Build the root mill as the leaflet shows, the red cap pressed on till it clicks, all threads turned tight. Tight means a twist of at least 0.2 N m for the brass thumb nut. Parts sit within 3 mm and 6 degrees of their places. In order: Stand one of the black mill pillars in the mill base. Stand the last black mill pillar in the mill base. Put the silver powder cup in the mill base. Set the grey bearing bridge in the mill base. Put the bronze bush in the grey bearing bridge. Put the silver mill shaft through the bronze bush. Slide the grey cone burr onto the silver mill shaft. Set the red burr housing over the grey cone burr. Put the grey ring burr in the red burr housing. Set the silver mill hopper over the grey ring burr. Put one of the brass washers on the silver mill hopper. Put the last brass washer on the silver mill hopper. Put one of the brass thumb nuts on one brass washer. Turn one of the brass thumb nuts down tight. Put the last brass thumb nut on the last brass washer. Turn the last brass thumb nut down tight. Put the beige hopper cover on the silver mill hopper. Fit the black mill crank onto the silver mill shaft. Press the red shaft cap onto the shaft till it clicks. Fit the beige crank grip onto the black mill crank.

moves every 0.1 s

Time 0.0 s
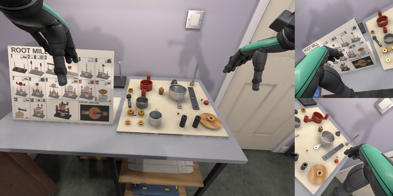C537 R579548345500600501476499597096t515488623i521606624m504606625r487607622l472604602e624545261 L456534322500600501525501403096t515512623i521394624m504394625r487393622l472396602e395514253 E485528

hold
E509510
E532535
E563568
E590598
E603612
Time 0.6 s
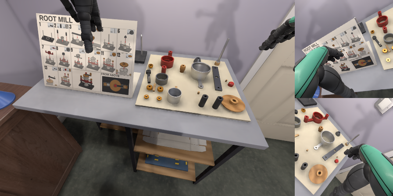C549 R601543329500600501495499600096t515488623i521606624m504606625r487607622l472604602e629541239 L476529331501600501506501400096t515512623i521394624m504394625r487393622l472396602e402510276 E496540

E596605
E572578
hold
hold
hold
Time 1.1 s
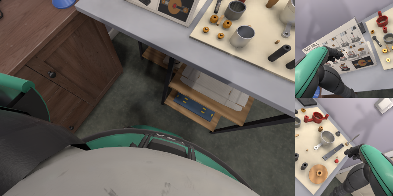C571 R630537295500600501530499595096t515488623i521606624m504606625r487607622l472604602e625534200 L514523340501600500471501404096t515512623i521394624m504394625r487393622l472396602e425503313 E517563

hold
hold
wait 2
R500497499 L500497499
R500491499e500494500 L500491499e504503503
R500483499501500500500e499486499 L499483498501500500500e507503503
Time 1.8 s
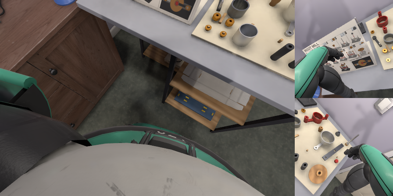C571 R630536294500600501530499595096t515488623i521606624m504606625r487607622l472604602e625534200 L514522340501600500470501405096t515512623i521394624m504394625r487393622l472396602e426504315 E517563

R499476499e499476497 L499476499e507497502
R499474498e499470496 L499473498e508493500
R500475498e499469495 L500475499e508491499
R501475500e499467494 L501476500e506487497
R500479501e499468494 L501479501e504487497
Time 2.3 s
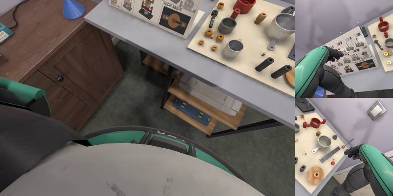C569 R632536298500600501530499595096t515488623i521606624m504606625r487607622l472604602e626532202 L516522344501600501470501405096t515512623i521394624m504394625r487393622l472396602e432513320 E517563

R500481501e499471494 L500482500e503488497
R500480500e498469493 L500481500e504489498
R500480500e498465492 L500480500e504488497
R500478500e497458489 L500478501e505487498
R501478500e500486505 L500478501e506488498
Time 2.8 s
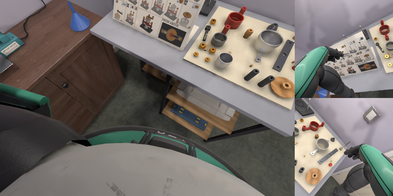C566 R633538302500600501530499595096t515488623i521606624m504606625r487607622l472604602e626525202 L517523348501600501470501405096t515512623i521394624m504394625r487393622l472396602e436519322 E517563

R501480500500501500500e501499511 L500481501e507491498
R499487503e500495508 L501488501499500500500e505495498
R500496502499500500500e500492501 Le506502499
hold
hold
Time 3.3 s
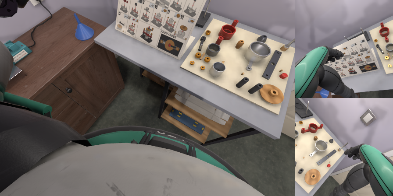C565 R634542305500600501531500595096t515488623i521606624m504606625r487607622l472604602e627533207 L518528351501600500470500405096t515512623i521394624m504394625r487393622l472396602e439527324 E517563

hold
L500498500
hold
B502502503
B507505509
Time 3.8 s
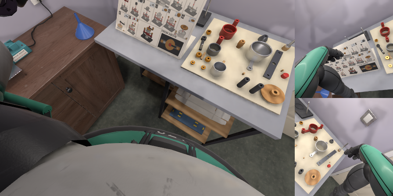C565 R634541305500600501531499595096t515488623i521606624m504606625r487607622l472604602e626532207 L518527351501600501470501405096t515512623i521394624m504394625r487393622l472396602e440526325 E517563

B514508516
B519512523
B524516530
B529520536
B534522541
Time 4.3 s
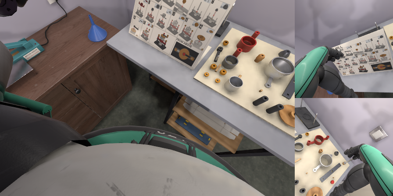C565 R634541305500600501531499595096t515488623i521606624m504606625r487607622l472604602e626532203 L518527351500600500470501405096t515512623i521394624m504394625r487393622l472396602e441526323 E517563

B537525545
B539526549
B540528551
B542529553
B542529553
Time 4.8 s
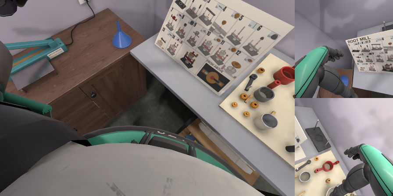C565 R634541305500600501531499595096t515488623i521606624m504606625r487607622l472604602e626532202 L518527351501600500470500405096t515512623i521394624m504394625r487393622l472396602e442526323 E517563

B541528552
B540527549
B538526546
B534523543
B530520538
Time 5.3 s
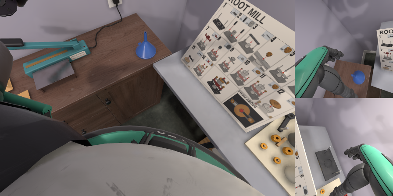C565 R634541305500600501531500595096t515488623i521606624m504606625r487607622l472604602e627532202 L518527351501600500470500405096t515512623i521394624m504394625r487393622l472396602e441526322 E517563

B526517532
B521514525
B515510519
B509505511
hold
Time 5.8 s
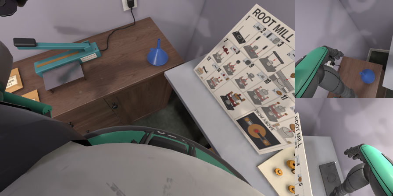C565 R634541305500600500531500595096t515488623i521606624m504606625r487607622l472604602e627532205 L518527351501600500470500405096t515512623i521394624m504394625r487393622l472396602e440526323 E517563

hold
hold
hold
hold
hold
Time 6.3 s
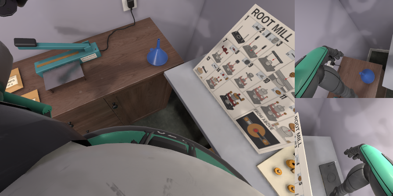C565 R634541305500600501531499595096t515488623i521606624m504606625r487607622l472604602e627532207 L518527351501600500470500405096t515512623i521394624m504394625r487393622l472396602e439526324 E517563

E491498
E471492
E441484
E409475
E380466
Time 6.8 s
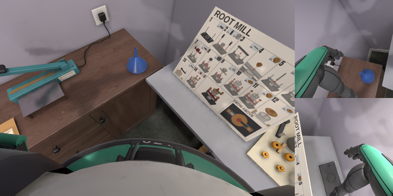C561 R612542334499600501506499600096t515488623i521606624m504606625r487607622l472604602e629533237 L489528351501600500494501400096t515512623i521394624m504394625r487393622l472396602e419527305 E503559

E356460
E340455
E332453
E334454
E345457
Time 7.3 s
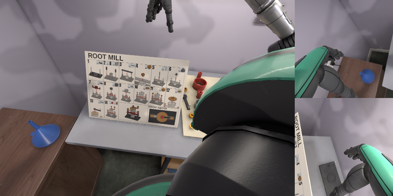C547 R501546380499600500431499572096t515488623i521606624m504606625r487607622l472604602e584538327 L406532300500600501570500428096t515512623i521394624m504394625r487393622l472396602e392532217 E455546

E363462
E389469
E421478
hold
hold
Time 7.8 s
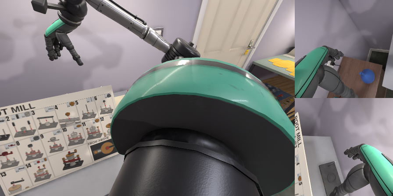C539 R430550361499600500405499531096t515488623i521606624m504606625r487607622l472604602e529541353 L384536245500600501595500470096t515512623i521394624m504394625r487393622l472396602e411535166 E427538

hold
hold
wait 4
Rr500497501
Ri501500500m501500500r500476499l501488505
Ri502500500m502500500r501442481l504457504
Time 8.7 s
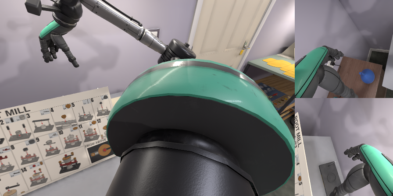C538 R429550360499600500405499530096t515488623i521606624m504606625r487598623l472601604e527541353 L384536243500600501596500471096t515512623i521394624m504394625r487393622l472396602e411535165 E427538

Ri502500500r502441455l507438480
Rr502465451l505452456
Rr501491470l502481458
Rl501499479
Rr501500498l501500495
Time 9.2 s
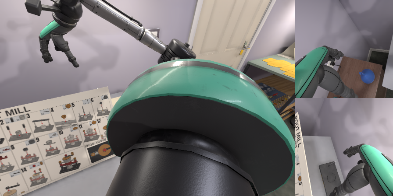C538 R429550360499600500405499530096t515488623i523606624m506606625r490539571l478538563e527541353 L384536243500600501596500471096t515512623i521394624m504394625r487393622l472396602e411535165 E427538

R502500500t500504501i500493501m500496500r501501495l501501497e501501500 L501500502t500497501i500503501m500504500r500504500l500503502
R506503500t500509501i500488501m500491500e505505499 L504503506t500491501i500509501m500509500r500510500l500507504e500495501
R513507501t500511501i501486500m500488500e503524497 L507505512500499499500t500488501i500511501m500512500r500512500l500509504e500489502
R525511503501500500500t500513500i501488500m500488500l500500499e500549492 L509506518502496495500t500488500i500512500m500512500r500512500l501509504e500485507
R537517506501501501500t500512500i500488500m500488500e502566484 L511510522504492490500t500489500i500511500m500512500r500512500l501508503e499488513
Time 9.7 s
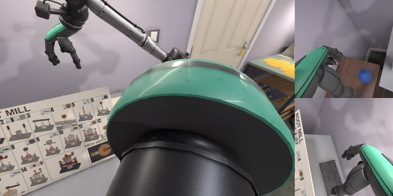C538 R434552360499600500405499530076t515500624i524589625m506594625r491540566l479539560e528552352 L386538248503600501596498473078t515499624i521407626m504407625r488406622l472405607e411531167 E427538

R546521508503502503500t500512500i500487500m500488500e510568475 L512511525505490487500t500488500i500511500m500512500r500512500l500509502e500487515
R550522507506503505500t500513500i500488500m500488500 L512510525505489486500t500487500i500511500m500512500r500512500l500512501e501484514
R551523506508503506500t500512500i500489500m500488500 L512511525505488485500t500488500i500511500m500512500r500512500l500513500e501485515
R552522505509503508500t500510500i500495500m500489500 L512510524505488485500t500490500i500512500m500512500r500512500l500512500e501487516
R551523504510503509500t500503500i500497500m500495500 L511512524505488485500t500491500i500506500m500505500r500505500l500505500
